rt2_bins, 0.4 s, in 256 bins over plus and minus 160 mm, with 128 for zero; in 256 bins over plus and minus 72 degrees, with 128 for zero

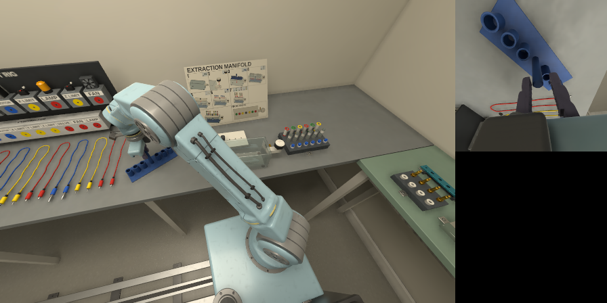R 506 392 83, 0 0 -100, -100 7 0, 28. Base. Head -15 52. Camera 13 165 608, 60 -16 -79, -26 -97 0

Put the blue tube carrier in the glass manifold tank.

0 126 128 119 128 128 128 157 128 128 128 128 128
